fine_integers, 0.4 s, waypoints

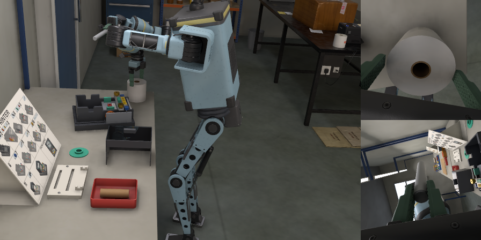R 539 -76 350, 1 100 0, 0 0 -100, 20. L 352 -45 107, -1 0 -100, -16 -99 0, 110. Base. Camera -272 2072 959, 15 -89 -44, -98 -20 7
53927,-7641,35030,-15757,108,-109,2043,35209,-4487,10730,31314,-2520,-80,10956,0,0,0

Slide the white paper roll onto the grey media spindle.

53923,-7641,35037,-15744,107,-109,0,35188,-4493,5347,31311,-2517,-66,10956,-1,14,1
